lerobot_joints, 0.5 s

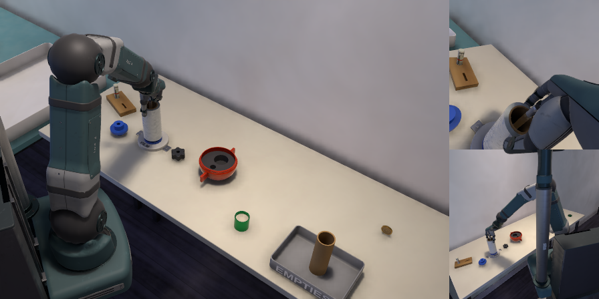R joints -52 13 119 10 16, 360 427 141, -11 13 -98, 78 63 0, 34, tips 15 13 124, 15 80 125, 6 45 63. Torso joints 608. Base. Camera 29 -733 1050, 34 66 -67, 91 -42 4
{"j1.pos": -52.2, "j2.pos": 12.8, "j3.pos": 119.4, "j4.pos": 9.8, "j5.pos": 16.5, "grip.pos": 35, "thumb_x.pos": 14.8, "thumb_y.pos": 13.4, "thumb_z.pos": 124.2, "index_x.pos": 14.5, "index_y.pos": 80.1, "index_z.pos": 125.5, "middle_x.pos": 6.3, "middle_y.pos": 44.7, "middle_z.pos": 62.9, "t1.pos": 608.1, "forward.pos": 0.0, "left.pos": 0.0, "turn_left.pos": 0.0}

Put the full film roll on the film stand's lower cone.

{"j1.pos": -52.2, "j2.pos": 13.1, "j3.pos": 119.9, "j4.pos": 8.7, "j5.pos": 16.5, "grip.pos": 34, "thumb_x.pos": 14.7, "thumb_y.pos": 12.4, "thumb_z.pos": 124.1, "index_x.pos": 14.5, "index_y.pos": 80.3, "index_z.pos": 125.3, "middle_x.pos": 6.3, "middle_y.pos": 44.2, "middle_z.pos": 63.5, "t1.pos": 608.1, "forward.pos": 0.0, "left.pos": 0.0, "turn_left.pos": 0.0}
